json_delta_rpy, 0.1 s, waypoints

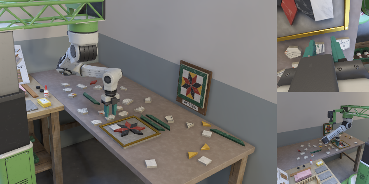R 497 -5 73, 0 0 -100, -99 11 0, 40. Base. Camera -487 -1238 897, 64 66 -40, 73 -68 5

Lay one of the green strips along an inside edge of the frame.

{"arm": {"position": {"x": 27.8, "y": 96.5, "z": 0.2}, "rotation": {"roll": 0.2, "pitch": -0.1, "yaw": -0.4}}, "base": {"forward": -0.1, "left": 0.0, "turn_left": 0.0}}
